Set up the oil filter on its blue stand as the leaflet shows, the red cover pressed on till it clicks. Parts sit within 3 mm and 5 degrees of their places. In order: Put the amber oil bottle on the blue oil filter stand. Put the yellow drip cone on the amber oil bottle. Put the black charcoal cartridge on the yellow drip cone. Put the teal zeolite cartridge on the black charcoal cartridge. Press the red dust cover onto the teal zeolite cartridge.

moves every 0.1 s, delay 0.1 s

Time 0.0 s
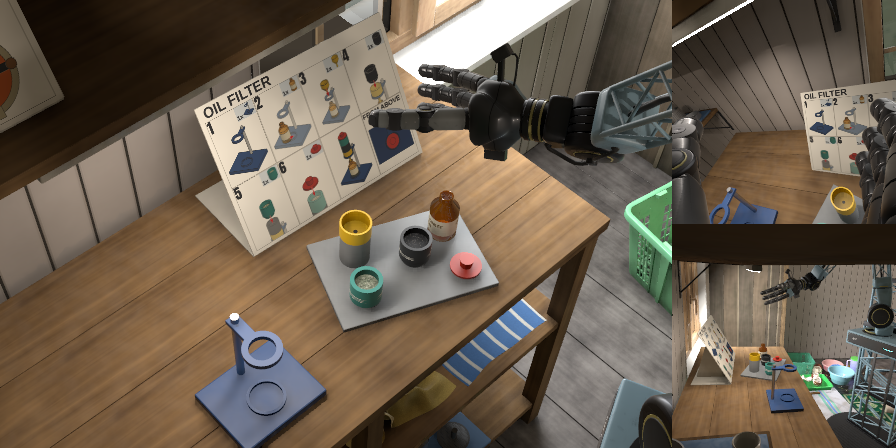C551 R527757518410522537543543579152t500408676i530590678m500590678r470590678e612657417

hold
R502505502500499499500t500503500i500497500m500497500r500497500
R506513505501498498500t500507500i500493500m500493500r500493500
R510523510502496496500t500510500i500490500m500490500r500490500
R513532513503494493500t500510499i500490499m500490499r500490499
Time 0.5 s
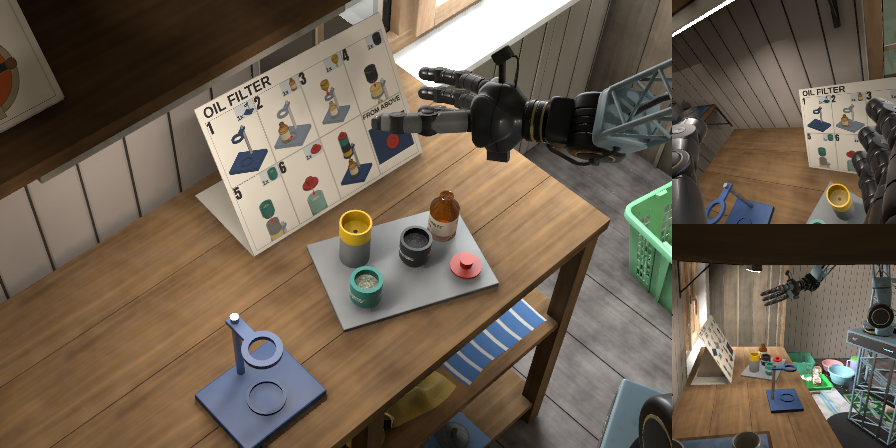C551 R529760519410523536543542580148t500413677i530584679m500584679r470584679e612657419

R516539516504491490500t500509499i500490499m500490499r500490499
R518544518505490488500t500507500i500490500m500490500r500490500
R519545520506489487500t500506500i500490500m500490500r500490500
R518544518506488487500t500507500i500490500m500490500r500490500
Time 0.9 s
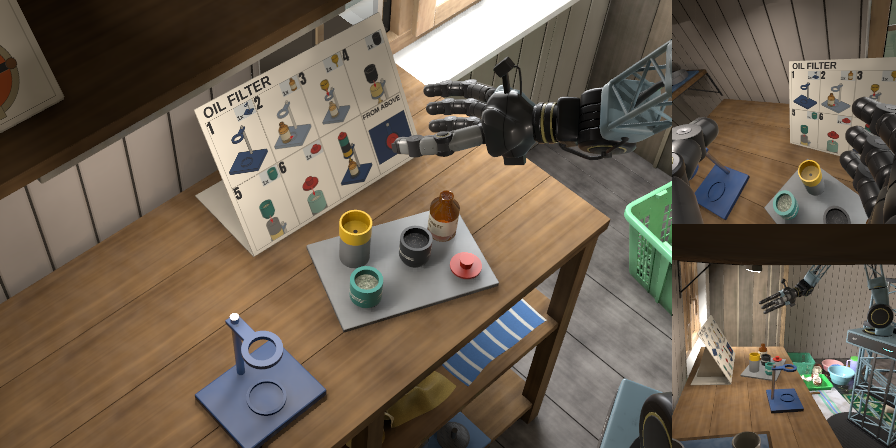C551 R536779527410536525536529589122t500424676i530569678m500569678r470569678e610663440

R518543518506487486500t500507500i500489500m500489500r500489500
R518542517506488486500t500508499i500489500m500489500r500489500
R518542518506488486500t500509499i500489500m500489500r500489500
R517543517506488486500t500509500i500489500m500489500r500489500
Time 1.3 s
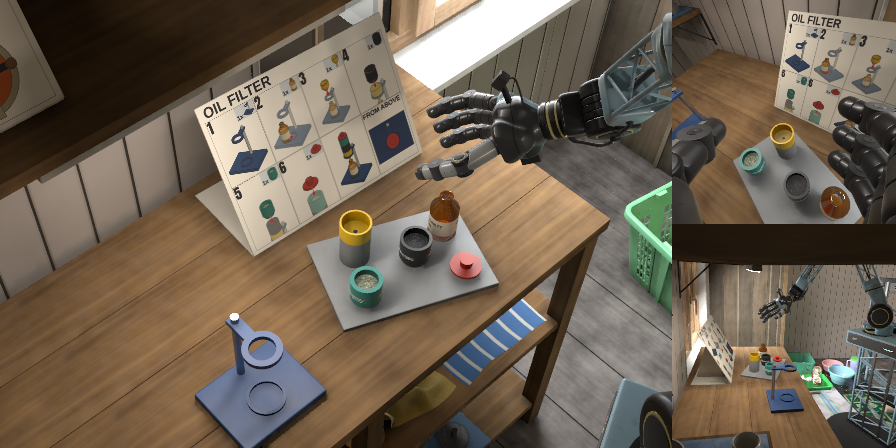C551 R543795533414549514525516595102t500432676i530557678m500557678r470557678e610668451

R517544518506488486500t500509500i500489500m500489500r500489500
R518546518506489486500t500510500i500495500m500495500r500495500
R518544517506490488500t500511500i500495500m500495500r500495500
R516541516505492490500t500510500
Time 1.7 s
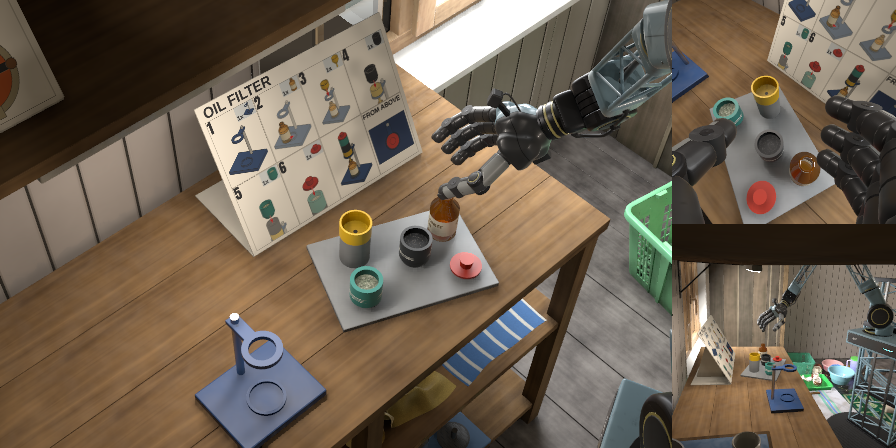C551 R552816541424565504509504600079t500444676i530547678m500547678r470547678e607679468

R514534514503495492500t500499500i500499500m500499500r500499500
R510526510502497495500t500506500i500495500m500495500r500495500
R507516506t500502500i500499500m500499500r500499500
Rt500505500
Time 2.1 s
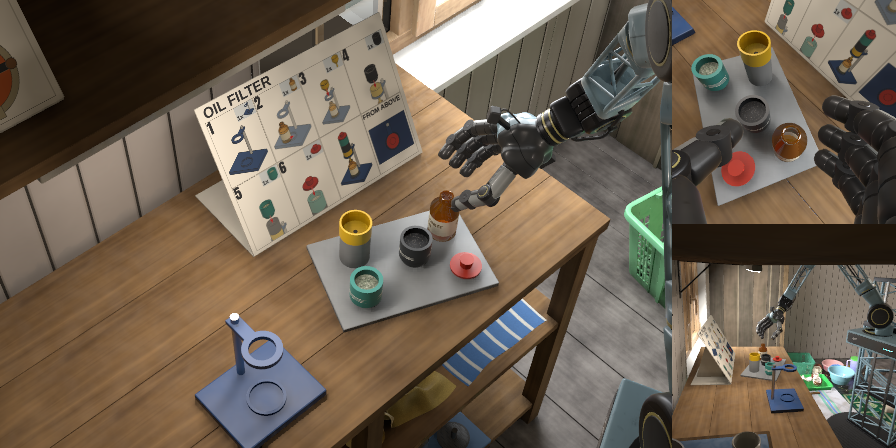C551 R556827545429570502503500600071t500449676i530543678m500543678r470543678e606684475

Rt500504500i500499500m500499500r500499500
Rt500510499i500496500m500496500r500496500
Rt500502500i500501500m500501500r500501500
R499505501
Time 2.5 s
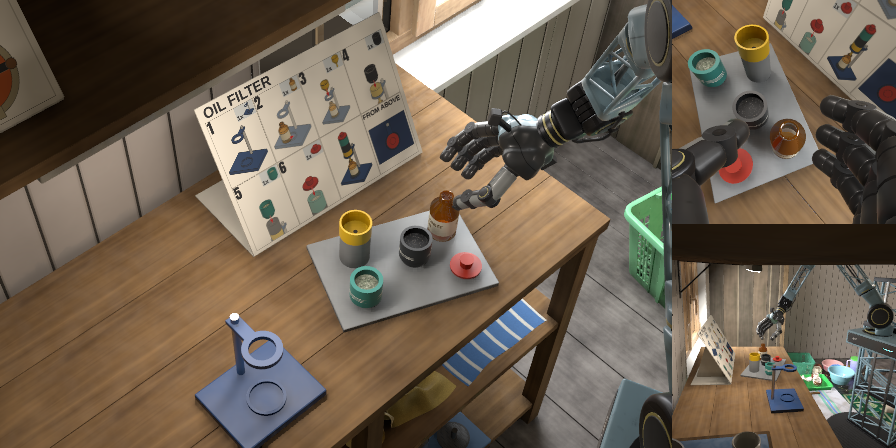C551 R557828545429570502503500600063t500455676i530542678m500542678r470542678e606685477

R497511501
R495520502
R493526502
R493531502
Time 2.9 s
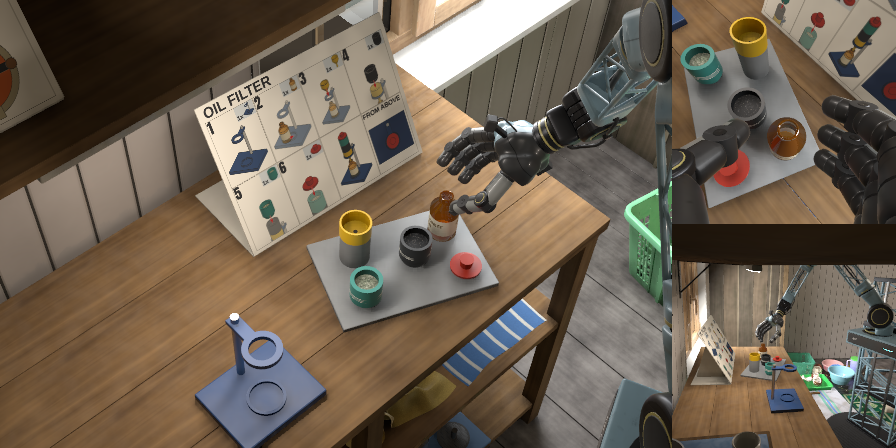C551 R555834546429570502503500600067t500454676i530544678m500544678r470544678e605688479

R494535502
R496534501
R496529501
R497523500
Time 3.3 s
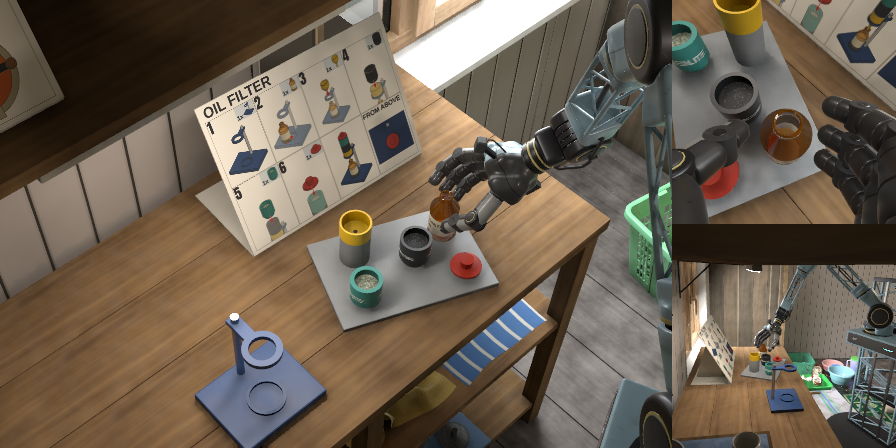C551 R553849547429570502503500600067t500454676i530544678m500544678r470544678e605699490

R498517499
R499511499
R500504500
hold
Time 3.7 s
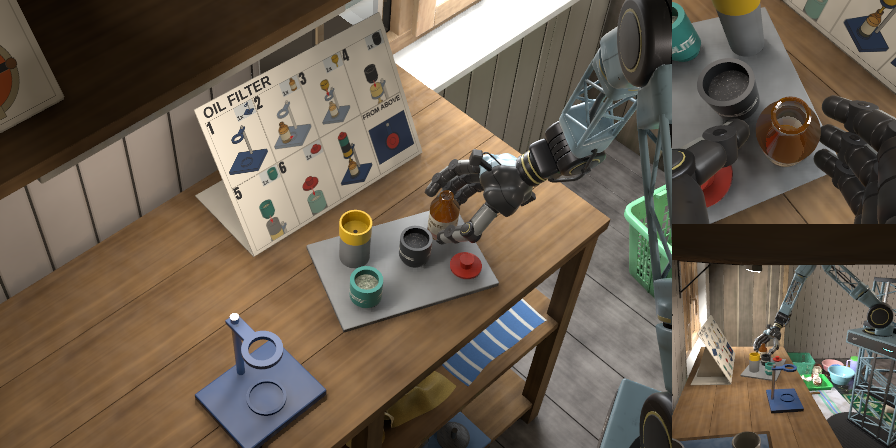C551 R552854547429570502503500600067t500454676i530544678m500544678r470544678e605702493

R501499500500500499500
hold
Rt500501500
R500500500t500504500i500496500m500496500r500496500
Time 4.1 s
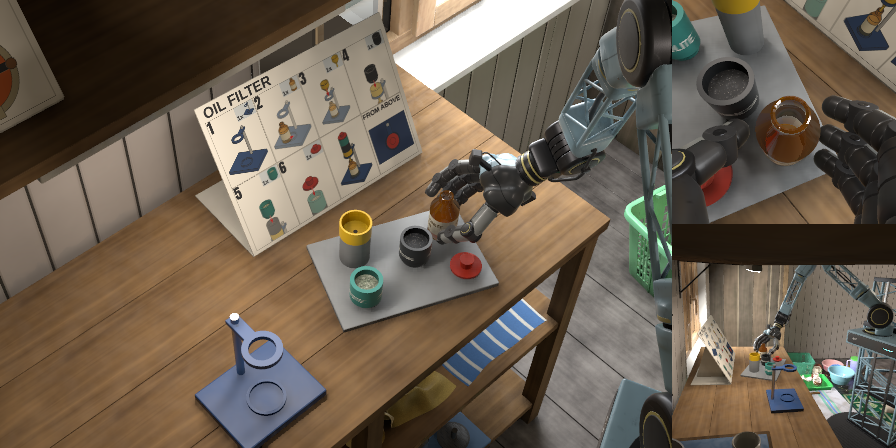C551 R552854547430571502503500600067t500454676i530544678m500544678r470544678e604702492

Rt500507500i500493500m500493500r500493500
Rt500510500i500490500m500490500r500490500
Rt500511500i500489500m500489500r500489500
Rt500503499i500499500m500499500r500499500
Rt500507498i500498499m500497499r500498499
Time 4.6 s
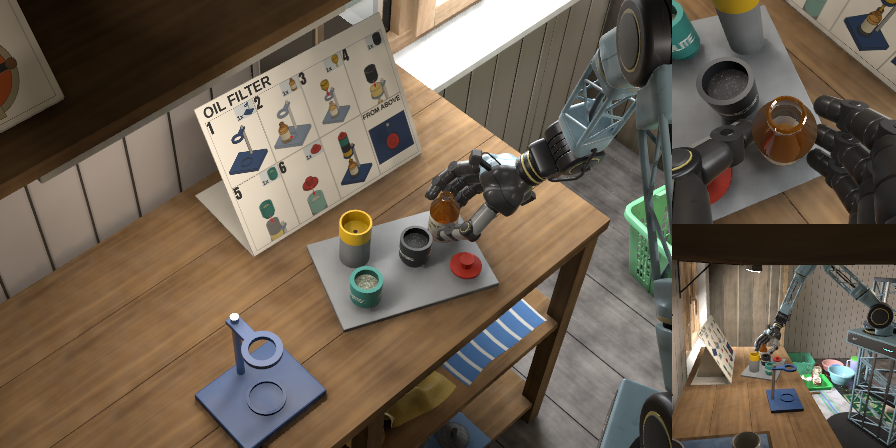C551 R552854547430571502503500600050t500462676i530534678m500536678r470534678e604702492

Rt500511497i500497499m500494498r500497499
hold
Rt500510498i500495499m500490498r500495499
Rm500488498
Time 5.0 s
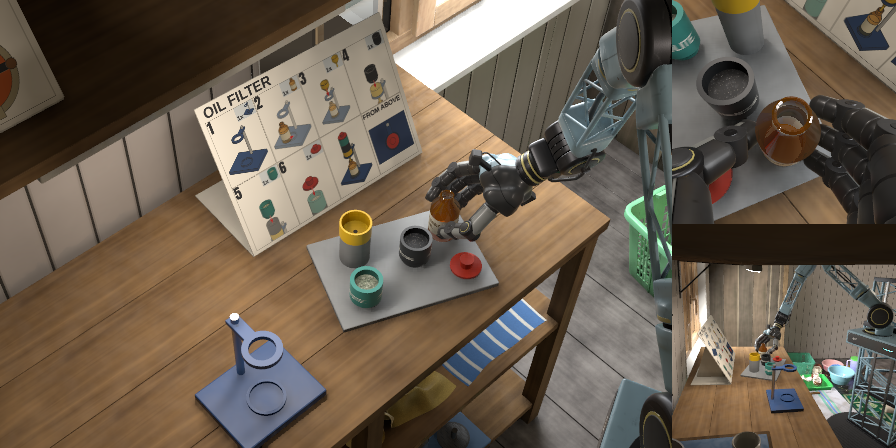C551 R552854547430571502503500600048t500466675i530531677m500537678r470532677e604702492

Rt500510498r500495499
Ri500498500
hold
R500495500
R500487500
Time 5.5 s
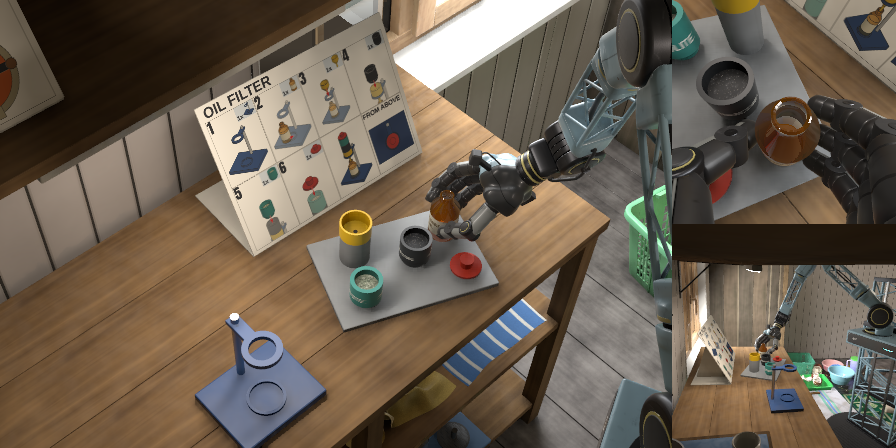C551 R552854547430571502503500600048t500466675i530530677m500537678r470531677e604702492

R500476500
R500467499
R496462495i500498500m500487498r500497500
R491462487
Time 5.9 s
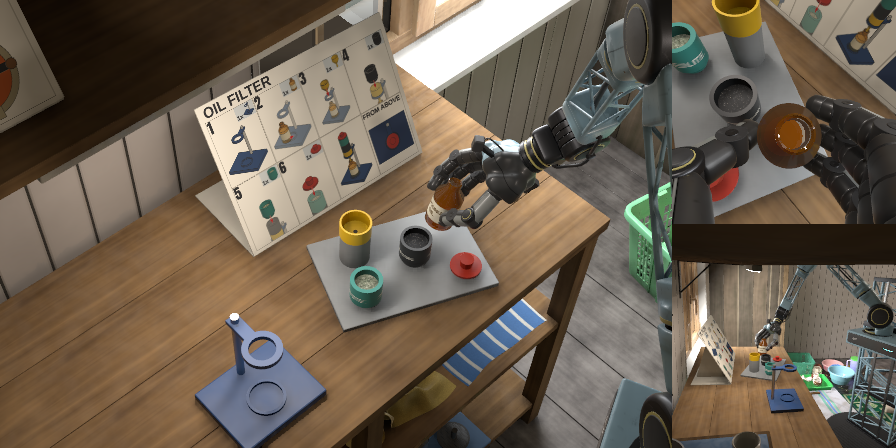C551 R552843547430571502503500600047t500466675i530529677m500537678r470529677e604696487

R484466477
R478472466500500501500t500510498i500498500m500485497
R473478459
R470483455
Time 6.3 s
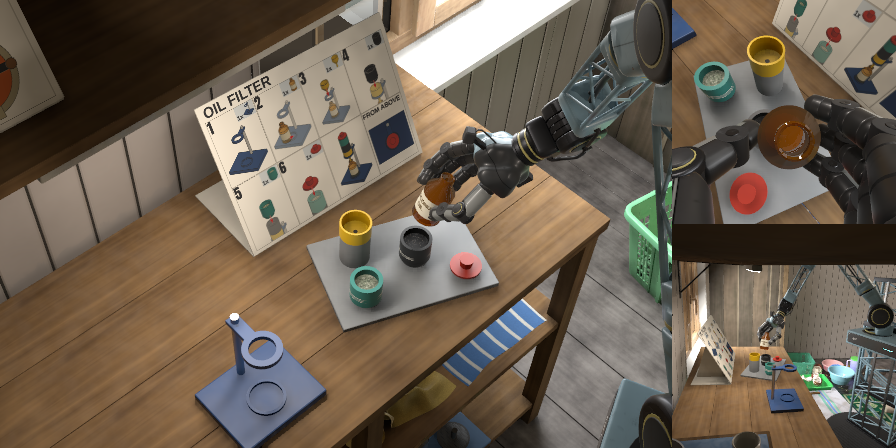C551 R543829534429571503504500600047t500467675i530527677m500537679r470528677e602682472

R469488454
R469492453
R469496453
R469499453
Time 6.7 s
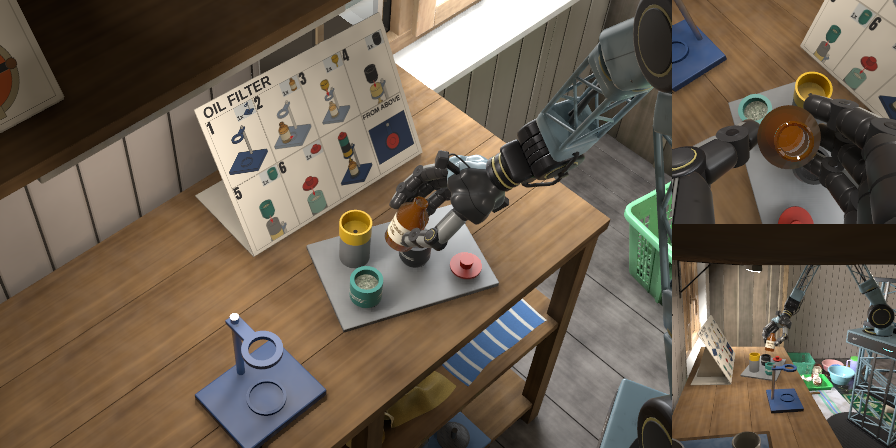C551 R530826515429571503504500600047t500467676i530527677m500537679r470528677e599675462

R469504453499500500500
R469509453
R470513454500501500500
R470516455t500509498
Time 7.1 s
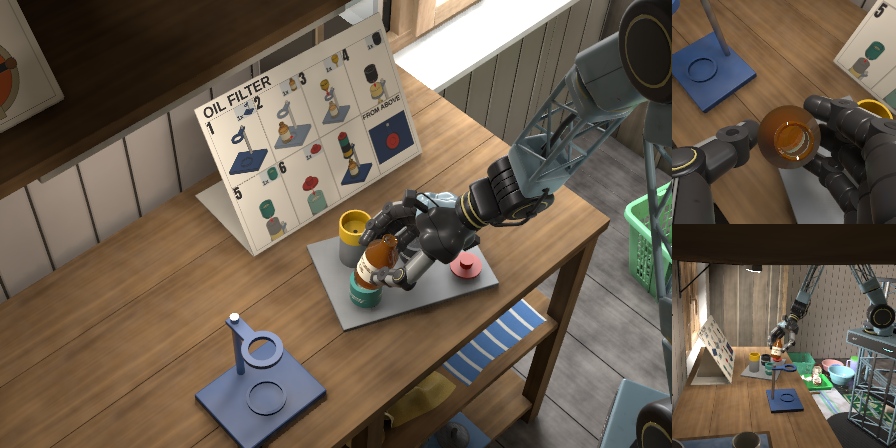C551 R519828498429571503504500600047t500467676i530527677m500537679r470528677e594674458

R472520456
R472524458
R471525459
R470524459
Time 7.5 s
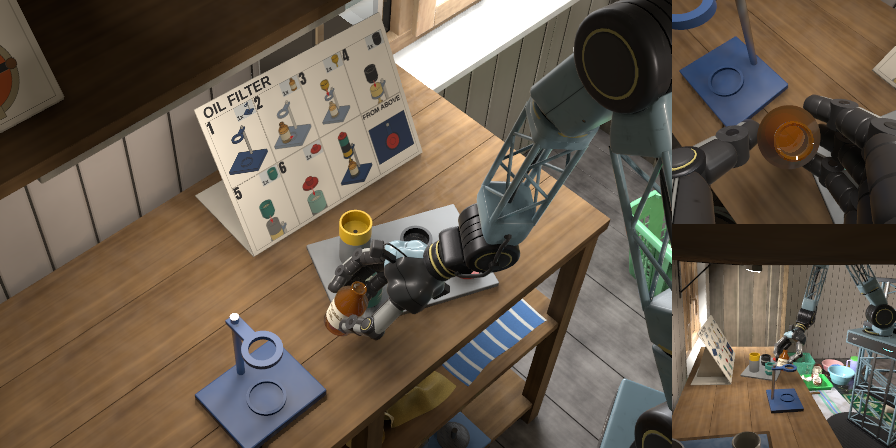C551 R507837481429571503505500600047t500467676i530526677m500537679r470528677e583677457

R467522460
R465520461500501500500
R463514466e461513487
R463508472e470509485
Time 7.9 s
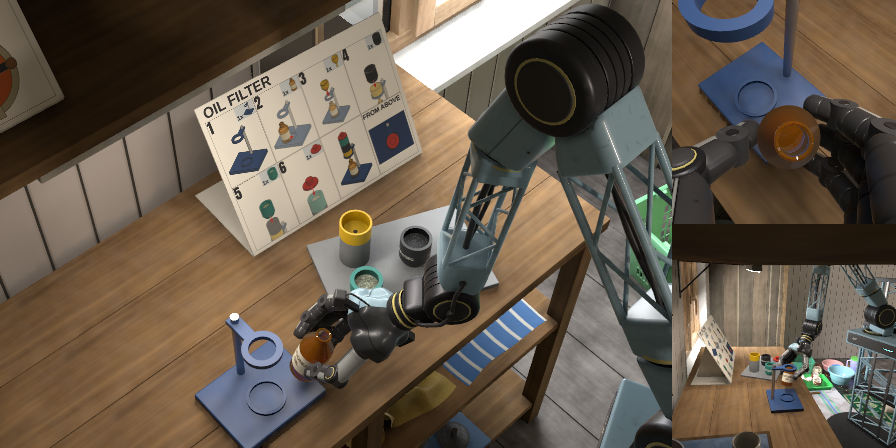C551 R492846465429571503505500600047t500467676i530526677m500537679r470528677e565683456

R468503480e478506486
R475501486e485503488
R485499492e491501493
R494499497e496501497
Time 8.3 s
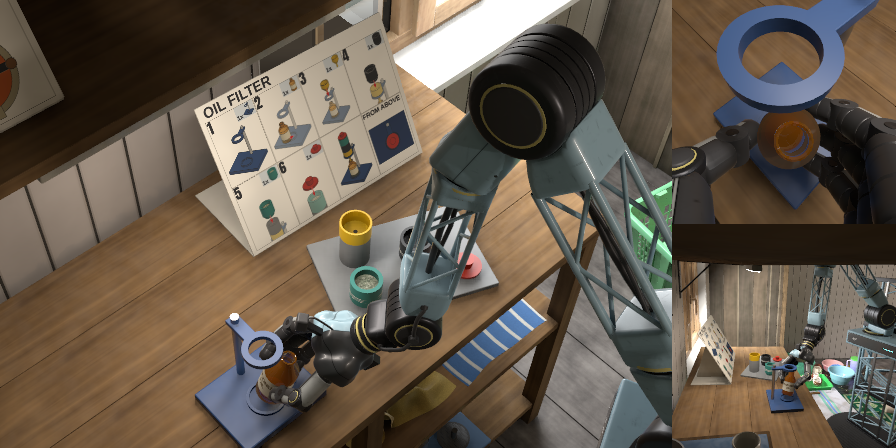C551 R480848457429571504506500600047t500467676i530526677m500537679r470528677e555686450

Re499500499
hold
R500500500
R496501499
R491501498500500498500
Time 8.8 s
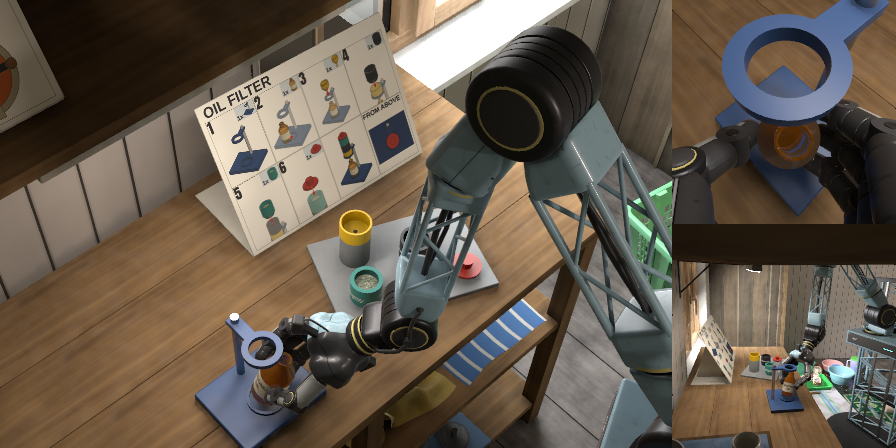C551 R479848457429570504506500600047t500467676i530526677m500537679r470528677e553686449

R487502497
R487501498
R492503498
R497504499t500508498i500500499r500501500e497504503
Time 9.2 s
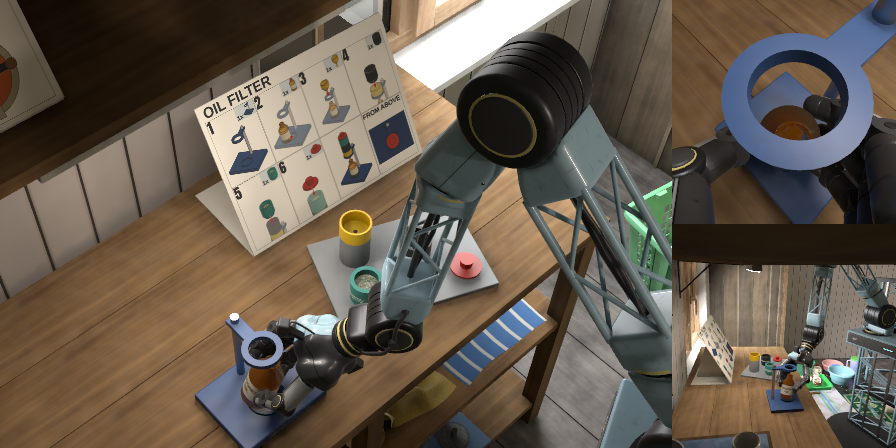C551 R474849456430572504505500600047t500467676i530526677m500537679r470528677e551687448

R499505500
R500506501
R500505500t500509498r500498499
hold
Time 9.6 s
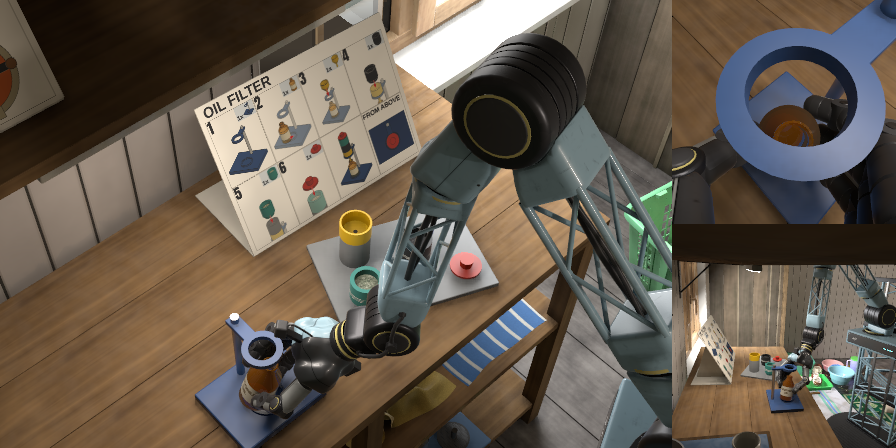C551 R474850456430571504506500600047t500466676i530527676m500537678r470528677e550689449

Rt500510498m500485497r500497500
hold
Ri500502500r500503500
Ri500505501r500504500
R500504500
Ri500505500r500505500
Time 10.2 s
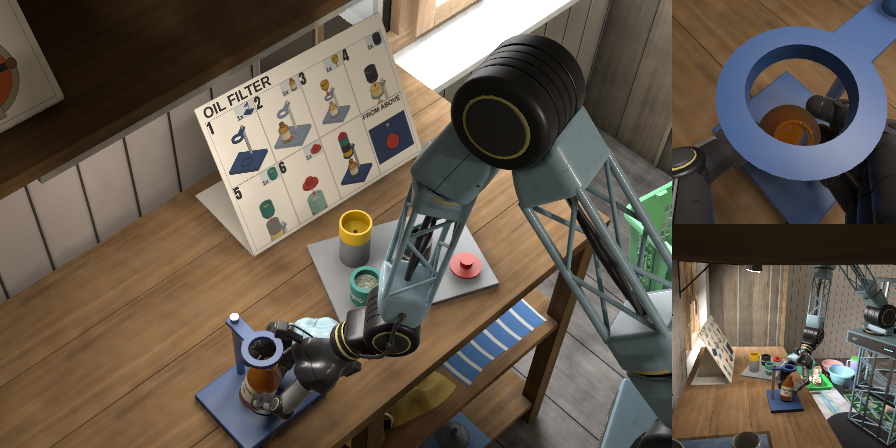C551 R474850456430571504506500600047t500466676i530530677m500537678r470530677e550689449

Ri500505500r500505500
Ri500505500r500505500
Ri500505500r500505500
hold
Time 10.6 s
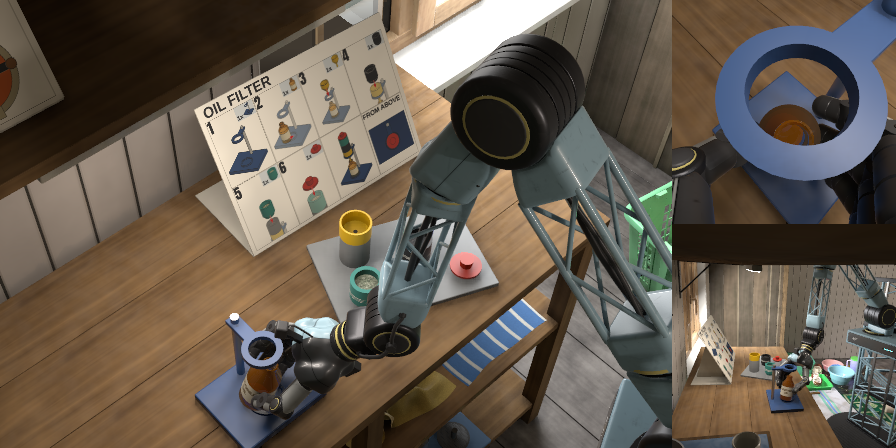C551 R474850456430571504506500600047t500466676i530535677m500537678r470535677e550689449

hold
hold
R501500500500500498500
R503498500500500496500
R506497500500500495500
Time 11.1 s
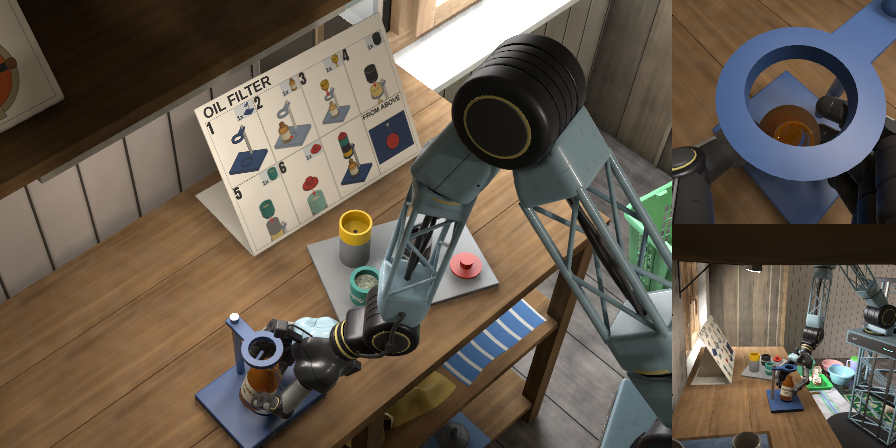C551 R474850456432573504506500600047t500466676i530538677m500537679r470538677e551688448

R509498500500500495500
R507501500500500495500
R504504500500500496500e497499494
hold
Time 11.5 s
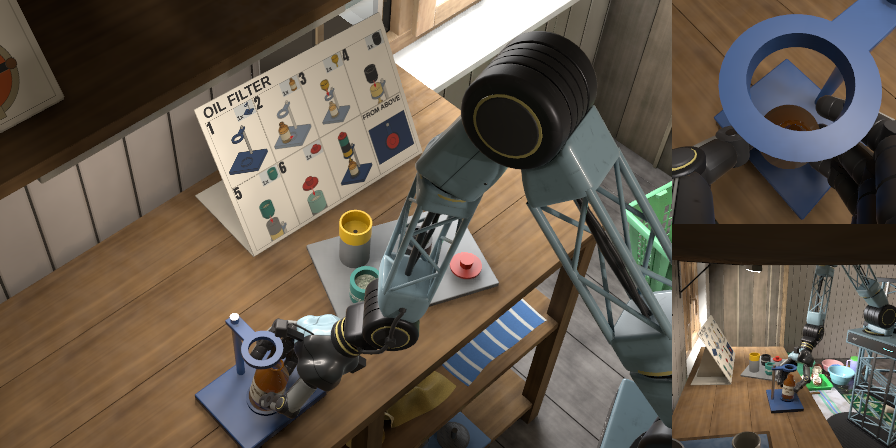C551 R477850456436577504506500600047t500466676i530538677m500537679r470538677e552686447

R501502500
hold
hold
R498503500
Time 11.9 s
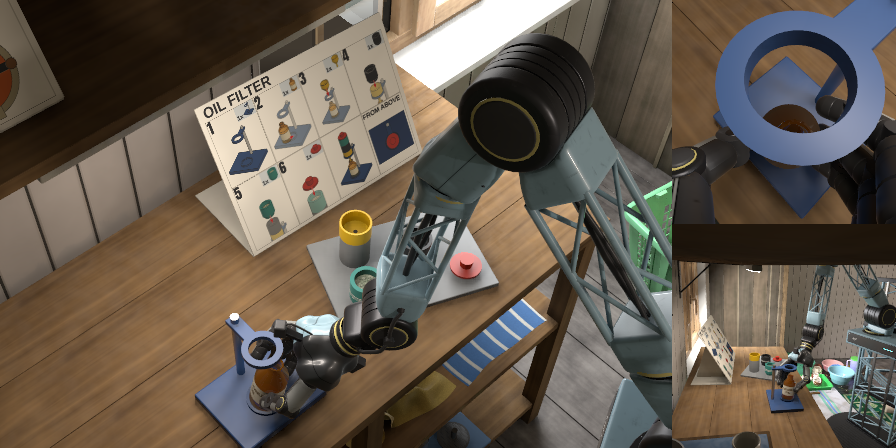C551 R477850456437577504506500600047t500466676i530538677m500537679r470538677e551686445

R496503500
R495504499
R496504499
hold
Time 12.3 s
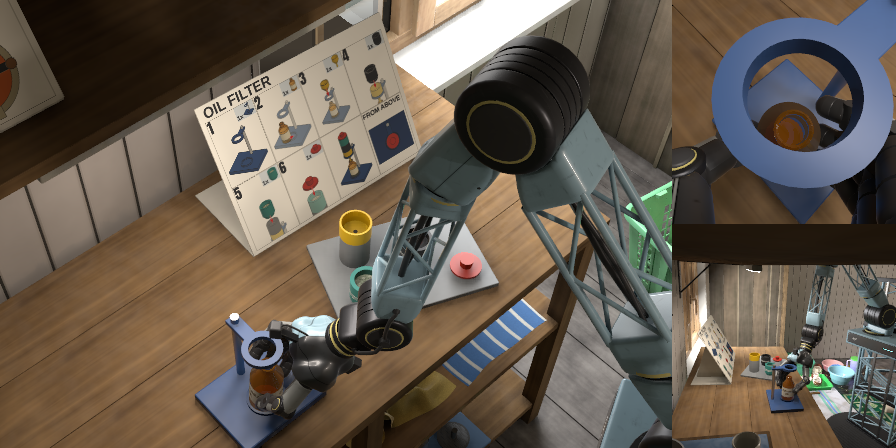C551 R475851456437578504506500600047t500467676i530538677m500537679r470538677e550686445

R499503499
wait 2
Rt500506499i500509501m500488498r500510501
Rt500491505i500521502m500504503r500524503
Rt500466507i500553499m500525505r500553499
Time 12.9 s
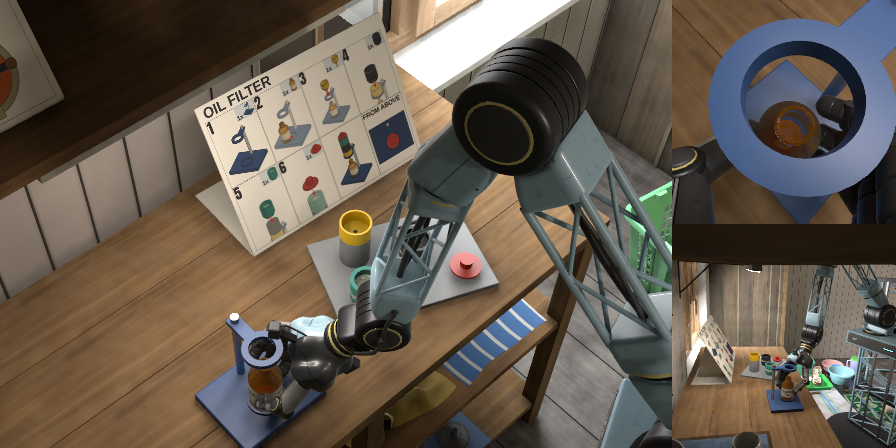C551 R475851456437578504506499600048t500466676i530543678m500538679r470544678e550687445

Rt500451502i500566487m500547500r500560490
Rt500453496i500552484r500556478
Rt500469493i500527486m500525495r500529485
Rt500484495i500515489m500512497r500515490
